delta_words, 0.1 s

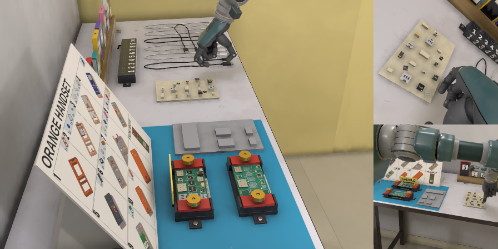R 81 559 1201, 28 96 1, -96 28 -3, 31, tips 17 14 112, 16 78 109, 6 43 74, -10 40 66, -21 39 59. Base. Camera 616, -1 54 84, 100 2 0

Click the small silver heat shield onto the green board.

R left 10 down 12 near 1 tipaway 1 cw 16 tipleft 7 close 12t500510494i501490499m500500500r500500500l500500499 B500500500
